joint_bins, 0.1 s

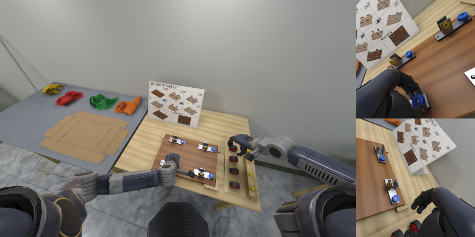R joints 88 82 -120 109 69 -28 4, 409 -307 162, 1 0 -100, 91 42 0, 42, tips 15 18 124, 24 75 125, 6 75 125, -10 40 66, -21 39 60. L joints 41 34 -120 99 -7 -72 80, 364 15 43, 0 0 -100, -99 13 0, 18, tips 22 -30 124, 24 -64 125, 6 -62 125, -10 -40 61, -21 -40 55. Torso joints 699. Base. Head 0 49. Camera 111 -1 758, 66 0 -75, 0 -100 0

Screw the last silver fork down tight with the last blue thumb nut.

128 128 128 128 128 128 128 111 128 128 128 128 128 128 128 128 128 128 128 128 128 128 128 129 137 123 130 134 139 123 5 127 128 128 128 128 128 128 128 128 128 128 128 128 128 127 128 128 128 128 128 128
